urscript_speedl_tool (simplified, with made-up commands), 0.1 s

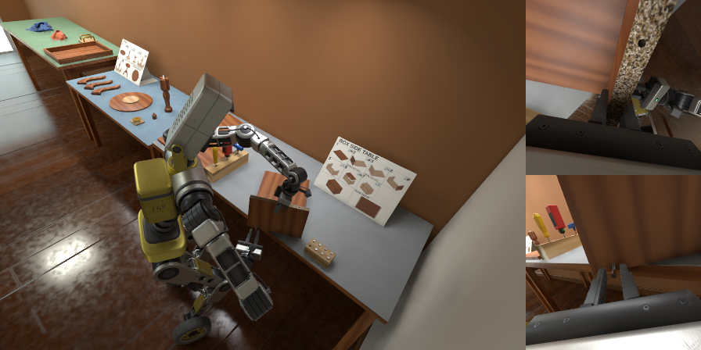R 59 1026 753, 22 0 98, 98 0 -22, 23. L 147 884 784, -24 97 5, -22 -1 -98, 18. Base. Camera 1780, 6 66 75, 100 -9 0

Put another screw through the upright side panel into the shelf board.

right: speedl(in_tool([0.038, 0.113, -0.103, -0.12, -0.51, 0.21]), a=5)
right: rq_move(202)
left: speedl(in_tool([0.000, 0.000, 0.000, 0.00, 0.00, 0.00]), a=5)
left: rq_move(255)
set_base([0.000, 0.000, 0.00])
